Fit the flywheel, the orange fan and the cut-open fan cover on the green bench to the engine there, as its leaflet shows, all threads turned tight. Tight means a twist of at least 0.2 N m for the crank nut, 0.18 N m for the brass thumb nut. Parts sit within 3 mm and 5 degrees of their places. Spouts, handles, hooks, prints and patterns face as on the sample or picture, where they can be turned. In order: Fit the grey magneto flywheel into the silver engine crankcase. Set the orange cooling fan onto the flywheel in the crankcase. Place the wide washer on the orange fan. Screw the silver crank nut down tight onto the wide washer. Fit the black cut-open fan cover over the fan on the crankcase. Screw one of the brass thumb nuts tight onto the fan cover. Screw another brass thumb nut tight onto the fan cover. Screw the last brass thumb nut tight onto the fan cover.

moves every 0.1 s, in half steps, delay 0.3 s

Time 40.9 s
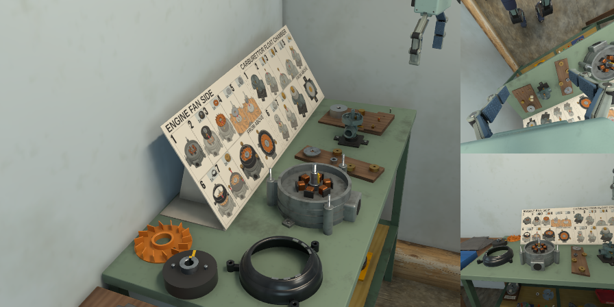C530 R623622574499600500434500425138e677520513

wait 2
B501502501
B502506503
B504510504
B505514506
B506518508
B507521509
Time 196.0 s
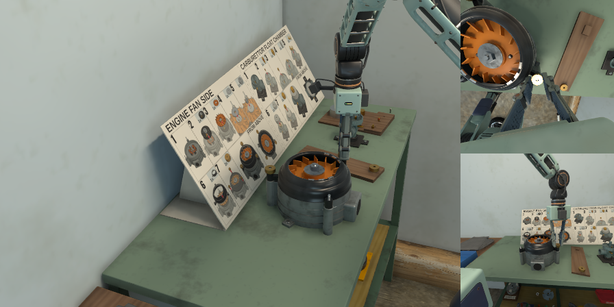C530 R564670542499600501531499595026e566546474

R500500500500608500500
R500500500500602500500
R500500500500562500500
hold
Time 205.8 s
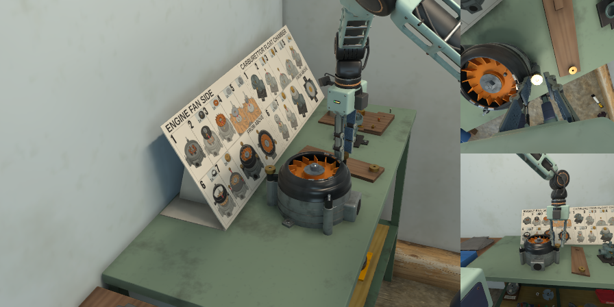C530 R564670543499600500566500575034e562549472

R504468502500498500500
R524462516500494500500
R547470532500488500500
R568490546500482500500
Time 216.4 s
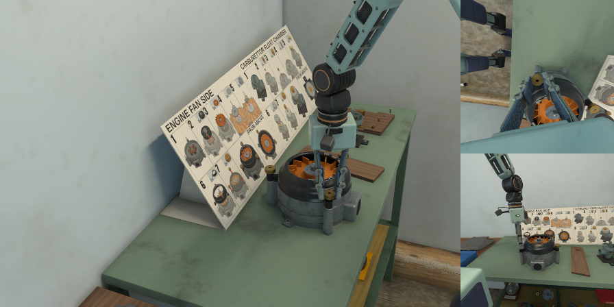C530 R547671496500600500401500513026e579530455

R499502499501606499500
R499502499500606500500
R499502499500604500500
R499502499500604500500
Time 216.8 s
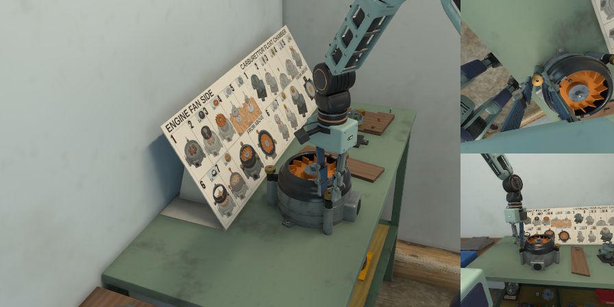C530 R547671496500600500438499578026e574533448

R499502499500604500500
R499502499501604499500
R500502500501604499500
R500502500500606500500
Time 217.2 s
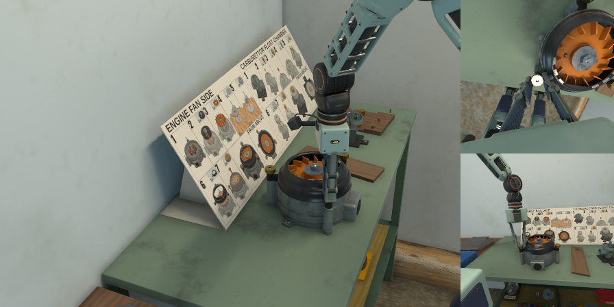C530 R547671497499600500521500598026e568538439

R500502500503598500500
R499500499501562499500
R499500499500522500500
hold
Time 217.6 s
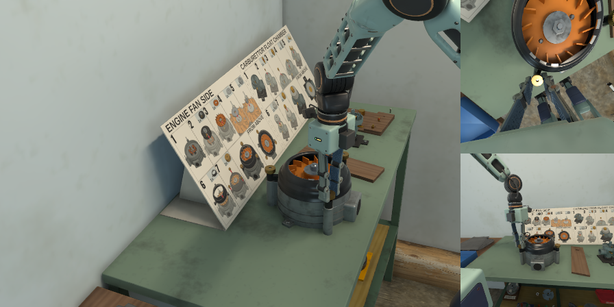C530 R547671497499600500578500562026e564542434

hold
R499494499500498500510
R499490499500490500506
R500488497500452500500
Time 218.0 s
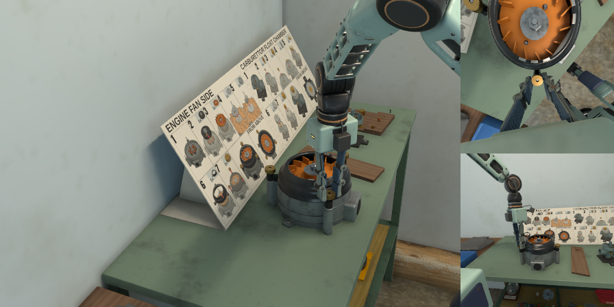C530 R547671497499600500593501538026e563544431

R501494499501412499500
R501500501501392499500
R501502501499390499500
R500500500499390499500
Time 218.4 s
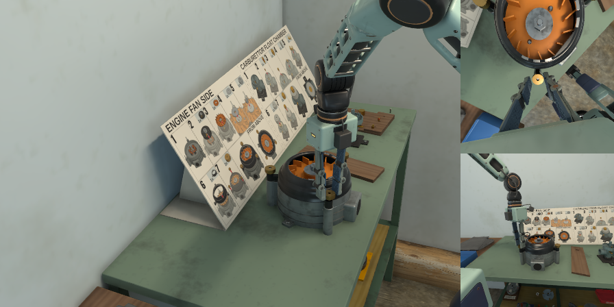C530 R547669496499600500586501551032e565542432

R500500500500390500500
R500500500500390500500
R501500501500390500500e520482533
R500498500499390499500
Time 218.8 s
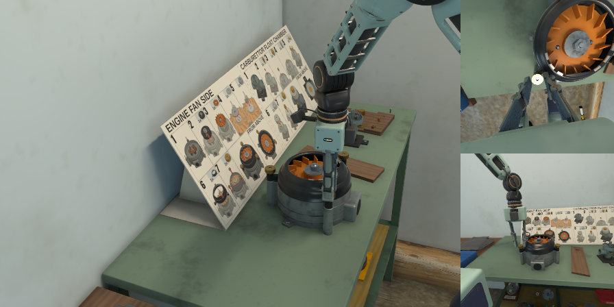C530 R547669496500600501512499599032e572535442

R500500500499390499500
R500500500499390501500
R500500500499392501500
R500500500500390500500
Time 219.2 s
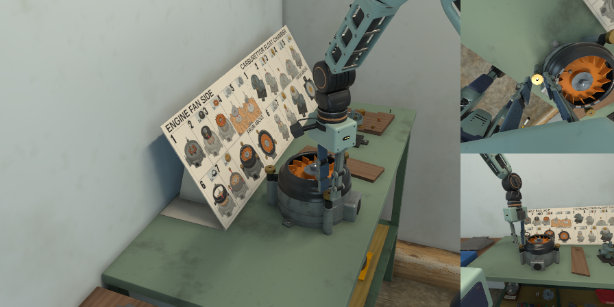C530 R547669496500600501443499582032e575532447

R500500500499390499500
R500498500499390499500
R500498500500390500500
R500500500500390500500
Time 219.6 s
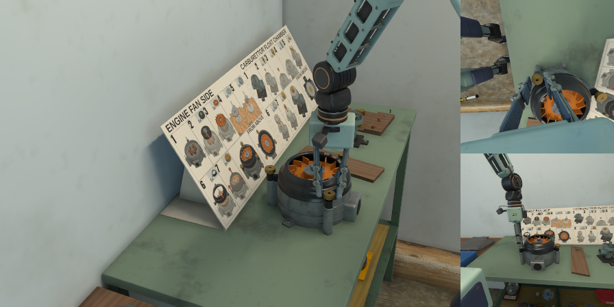C530 R547670496500600501400500502032e581529456

R500500500499392499500
R500500500499390499500
R500500500500388500500
R500500500499392501500
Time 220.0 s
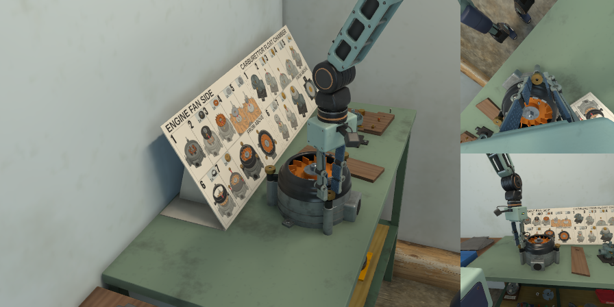C530 R547669496500600501424500435032e584528460

R500500500499390499500e514500520
R501500501500390500500
R501500499500390500500
R501500499500390500500
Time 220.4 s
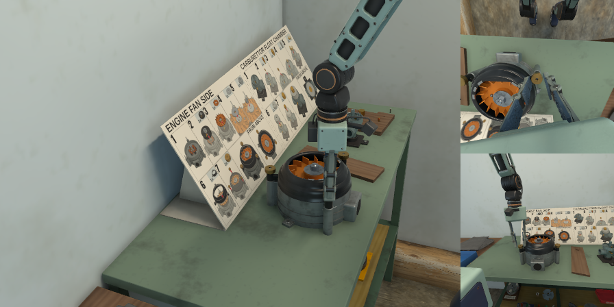C530 R547669496500600501496501400032e588528466

R500502500499390499500
R500502500499390499500
R499500501500388500500
R500500500500392500500
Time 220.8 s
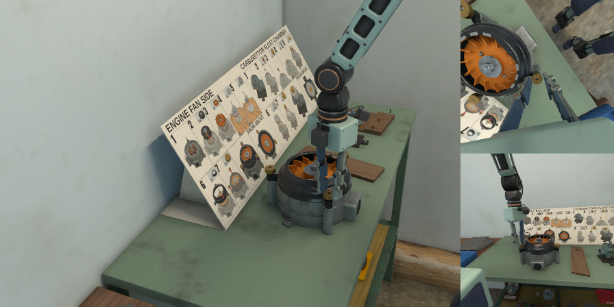C530 R547669496500600501578501437032e592528472

R501500499499390499500
R500502500499390499500
R499502501499390501500
R500504500499388501500e515506527
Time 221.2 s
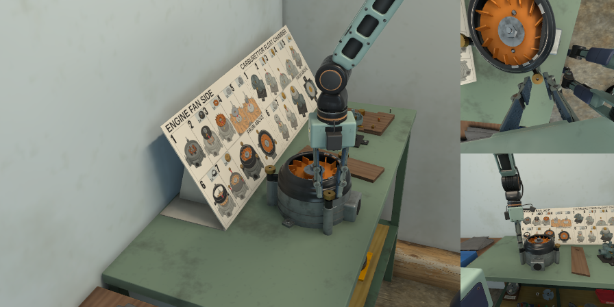C530 R547670496500600501599500516032e596529478

R503504500500396500500e519510534
R500502500500436500500
R500500500500478500500
hold
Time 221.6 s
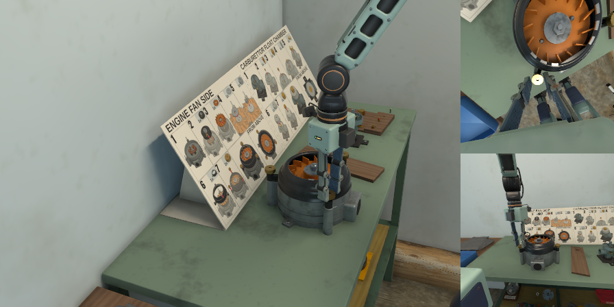C530 R547670496500600500564500577032e598530483

hold
R500500500500502500468
hold
Re507504510
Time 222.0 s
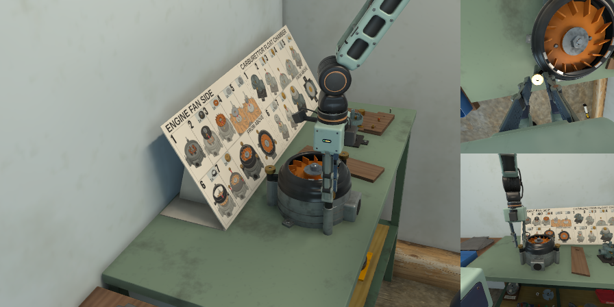C530 R547670496500600501538499592032e600531486

R499500499
hold
hold
R499500499499508501500
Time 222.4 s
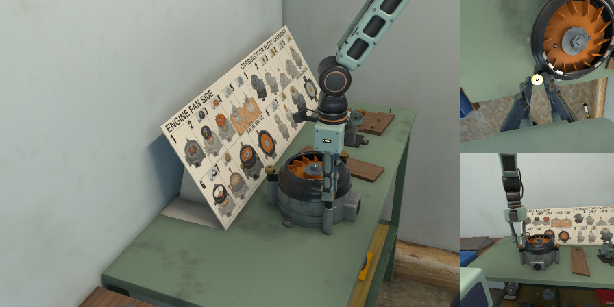C530 R547670496500600501539499592026e601531487

R499500499499546501500
R499500499500588500500
R499500499500608500500
R499500499500610500500
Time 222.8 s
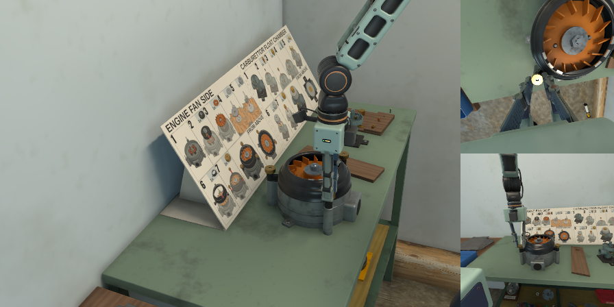C530 R547670496500600501541499591026e601531487

R500500500501612501500
R500500500501612501500
R500500500500610500500
R500500500501610501500
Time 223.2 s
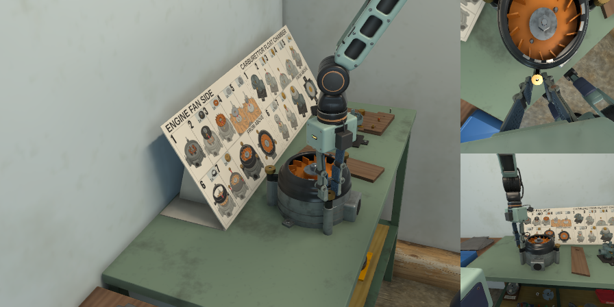C530 R547670496500600500591499542026e597530482

R500500500501610501500
R500500500501610501500
R500500500501608501500
R500500500501610501500
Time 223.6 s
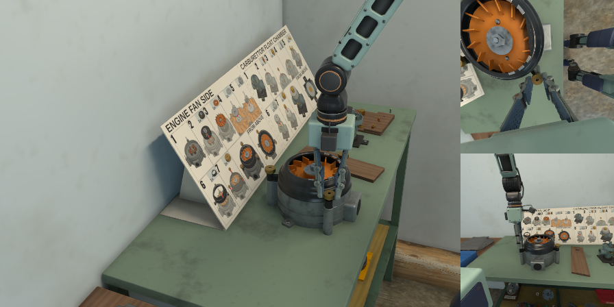C530 R547670496500600500587500451026e593528475

R500500500503610500500
R500500500503610500500
R500500500503610500500
R499500499503610500500
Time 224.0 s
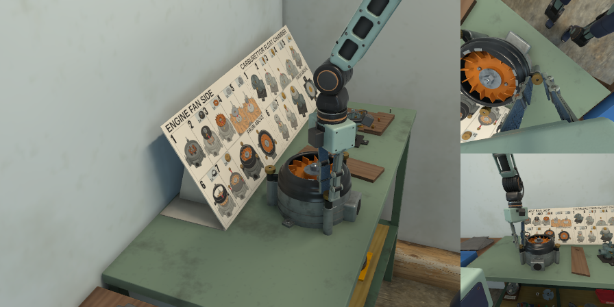C530 R547670496500600500523500403026e589528470

R499500499503610500500
R499500499501610499500
R499500499501610499500
R499500499501610499500
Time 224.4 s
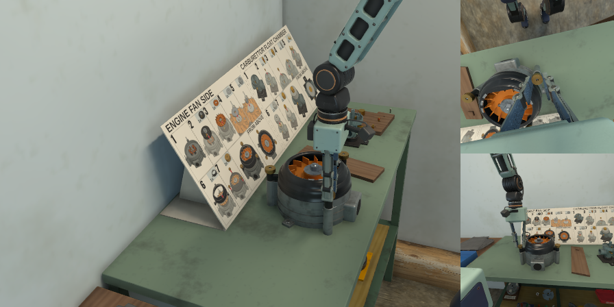C530 R547670496499600500453499412026e587528466

R499500499501610499500
R499500499501608499500
R499500499501610499500
R499500499501610499500
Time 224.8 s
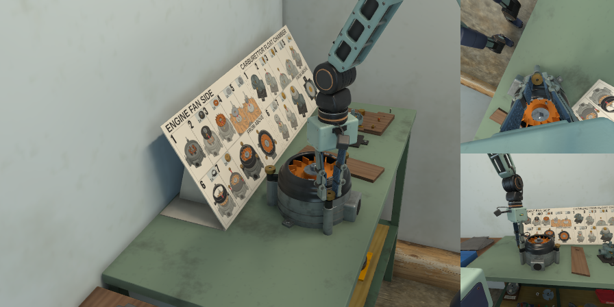C530 R547670497499600500401499485026e582529459

R499500499500608497500
R499500499500610500500
R499500499500610500500
R499500499499610499500
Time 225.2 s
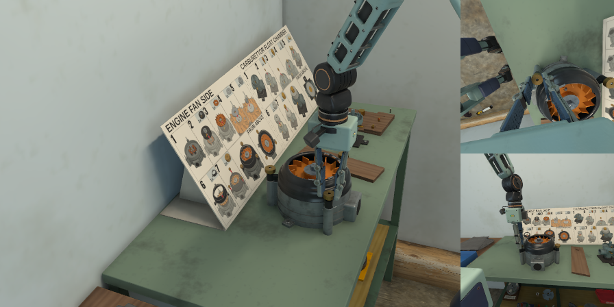C530 R547670497499600501422499563026e578531452

R499500499500608500500
R499500499500608500500
R499500499500610500500e469526455
R499500499500610500500
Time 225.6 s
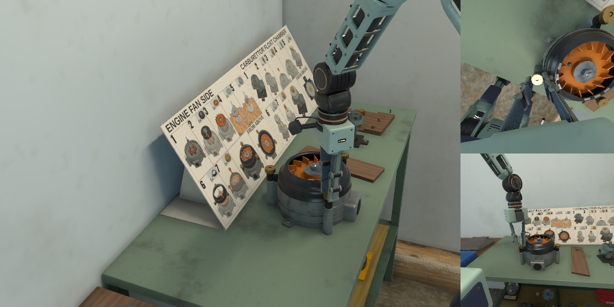C530 R547670496499600501484499599026e574533447

R499500499500610500500
R499500499500602500500
R499500499500564500500
R499500499500522500500
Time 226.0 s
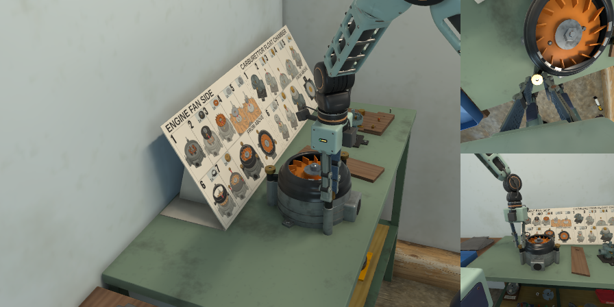C530 R547670496500600501562500579026e568538438

hold
hold
R499496499500498500510
R499492499500490500506
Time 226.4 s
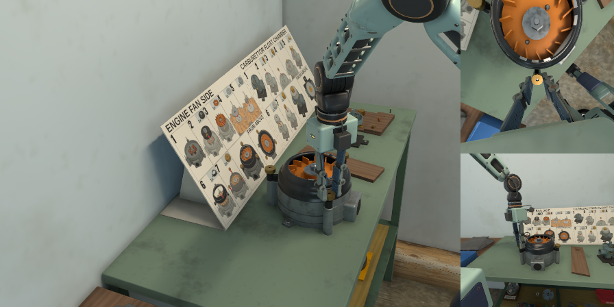C530 R547670496500600501592500540026e565542434

R500492500500452500500
R501498501500412500500
R501500501500392500500
R503500500500388500500
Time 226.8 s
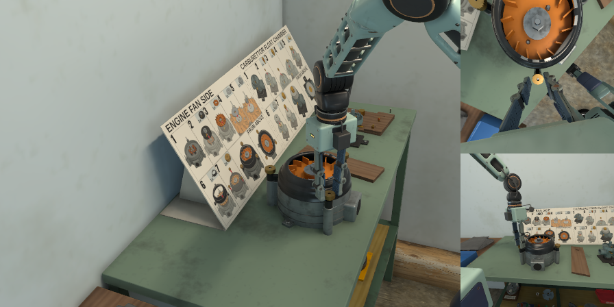C530 R547669496500600501591500542034e565541434

R501500499500388500500
R500500500499388499500
R500500500499388499500
R500500500500388500500
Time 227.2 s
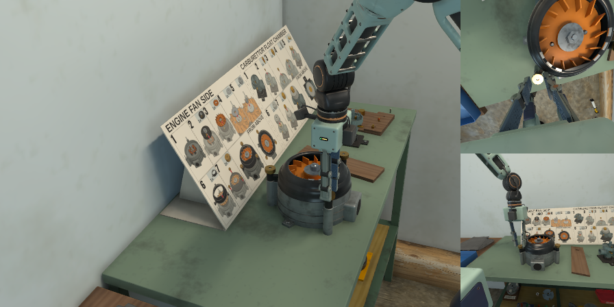C530 R547669496499600501539499592032e571536441

R500500500500388500500e521488527
R500500500500390500500
R500500500499390499500
R501498501497392500500
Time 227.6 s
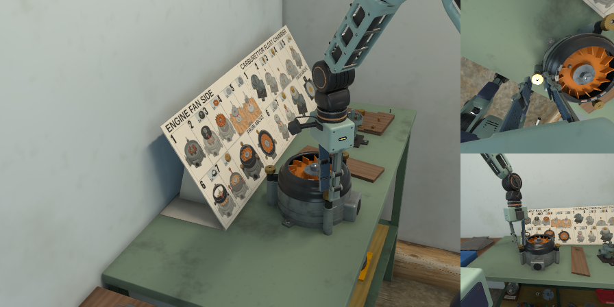C530 R547669496500600501449499586032e577531449

R500500500497390500500
R500500500500390500500
R500500500500388500500
R500500500500388500500
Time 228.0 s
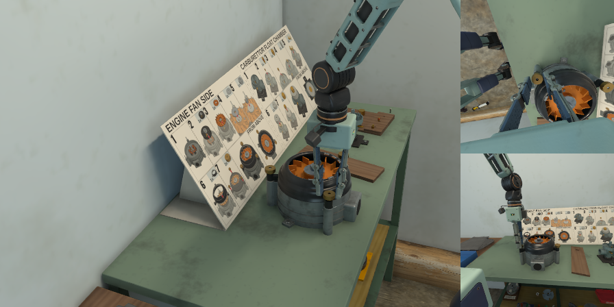C530 R547669496500600500402500520032e581529456

R500500500500390500500
R500500500499390499500
R500500500499390499500
R500500500500392500500
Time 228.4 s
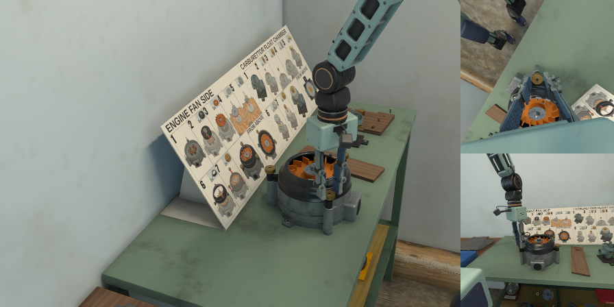C530 R547669496500600501414500448032e585528461

R501500499500388500500
R500500500499390499500
R499500501499390499500
R500500500500388500500
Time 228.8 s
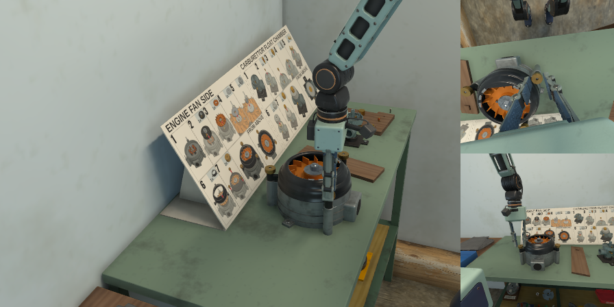C530 R547669496500600501491501400032e589528467

R501500499499388501500
R500500500499390499500
R499500501499392499500
R500500500500388500500e514502520
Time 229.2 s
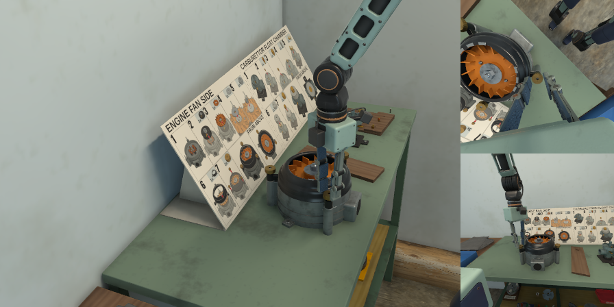C530 R547669496500600501560501420032e592528472

R503500500500388500500
R501500499500390500500
R500502500499390499500
R500504500499390499500
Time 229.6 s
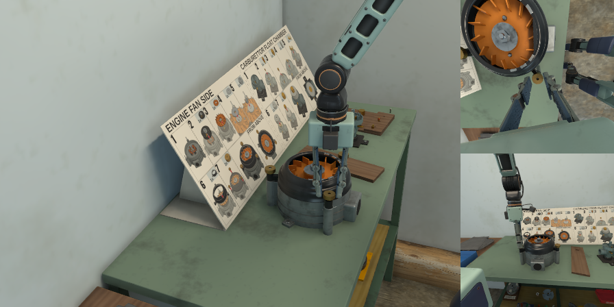C530 R547669496500600501600500490032e595528477

R499504501499390501500
R500504500499398501500e524514540
R500502500500436500500
R500500500500478500500
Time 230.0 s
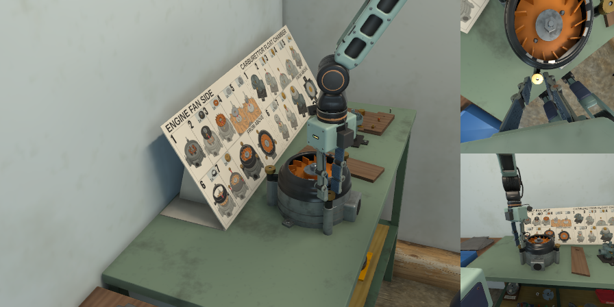C530 R547670496500600501567499575032e600530485

hold
hold
hold
R500500500500500500500
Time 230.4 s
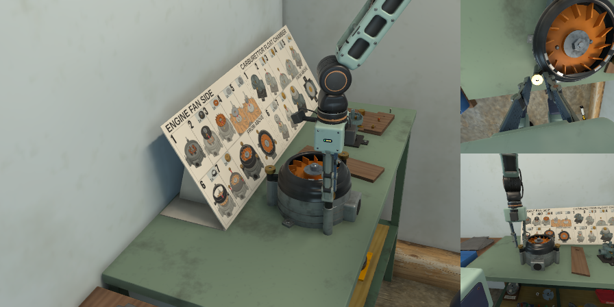C530 R547670496500600501533499594032e602531488

R500500500500500500468
Re505504511
hold
hold
hold
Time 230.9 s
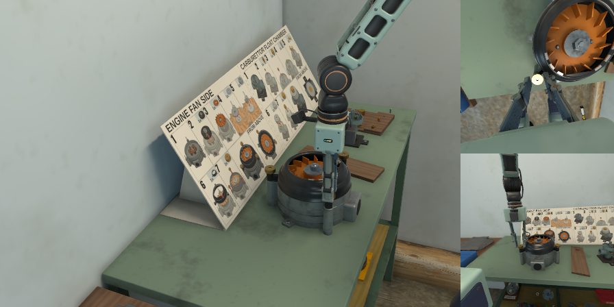C530 R547670496500600500533500594031e602531488

hold
R499500499500524500500e500502500
R499500499500568500500
R499500499500600500500
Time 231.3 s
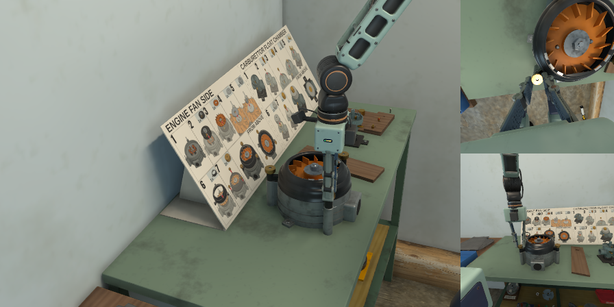C530 R547670496500600500533500594026e603532490

R499500499500610500500
R500500500500610500500
R499500499501610501500
R499500499501612501500
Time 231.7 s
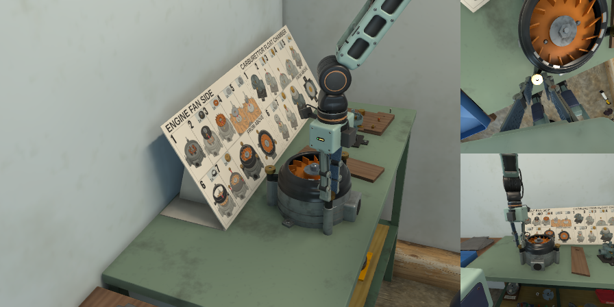C530 R547670496500600500577500563026e600531485

R499500499500610500500
R500500500500610500500
R500500500501610501500
R499500499501610501500
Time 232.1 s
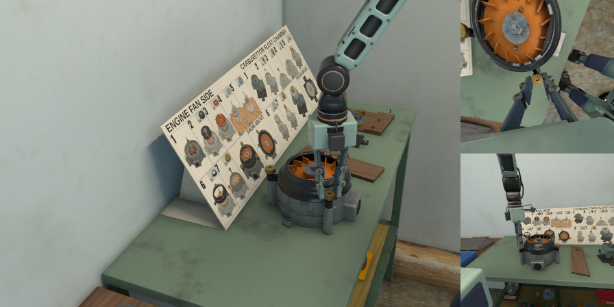C530 R547670496500600500599500485026e596529479

R499500499501610501500
R499500499501610501500
R499500499503610500500
R499500499503612500500
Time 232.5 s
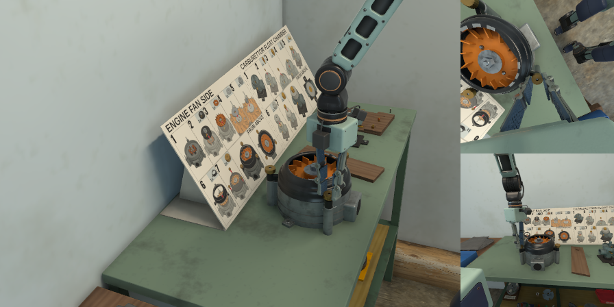C530 R547670496500600500556500417026e592528474

R499500499503610500500
R499500499503608500500
R499500499503610500500
R499500499503610500500
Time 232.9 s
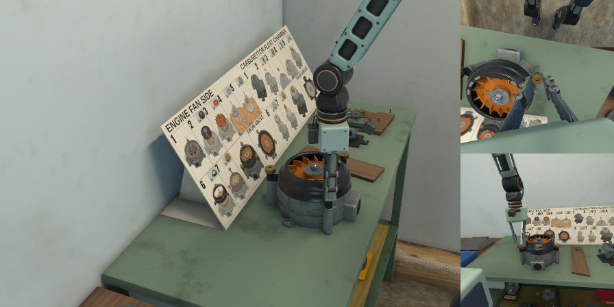C530 R547670496500600500486500401026e590528470

R499500499503610500500
R499500499501610499500
R499500499501610499500
R499500499501610499500
